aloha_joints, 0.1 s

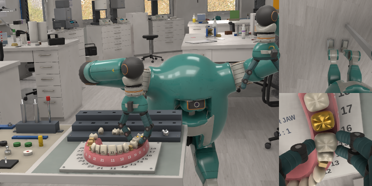R joints 128 69 -79 78 103 -99 -29, 602 -260 71, 0 1 -100, 39 92 1, 27, tips 0 -22 145, 12 22 146, -12 21 146. L joints 140 70 -67 89 -66 115 -32, 499 199 208, 0 0 -100, 0 -100 0, 126, tips 0 75 145, 12 -74 147, -12 -74 147. Torso joints 314. Base. Camera 1867 -270 510, -97 2 -22, 3 100 -4
[2.442, 1.216, -1.169, 1.557, -1.156, 2.014, -0.556, 1.00, 0.000, 0.075, 0.145, 0.012, -0.074, 0.147, -0.012, -0.074, 0.147, 2.239, 1.212, -1.374, 1.356, 1.801, -1.722, -0.507, 0.21, 0.000, -0.022, 0.145, 0.012, 0.022, 0.146, -0.012, 0.021, 0.146, 0.314, 0.000, 0.000, 0.000]

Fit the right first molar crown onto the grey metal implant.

[2.442, 1.216, -1.169, 1.557, -1.156, 2.014, -0.556, 1.00, 0.000, 0.075, 0.145, 0.012, -0.074, 0.147, -0.012, -0.074, 0.147, 2.232, 1.215, -1.374, 1.367, 1.799, -1.715, -0.496, 0.10, 0.000, -0.018, 0.144, 0.012, 0.018, 0.145, -0.012, 0.017, 0.145, 0.314, 0.000, 0.000, 0.000]
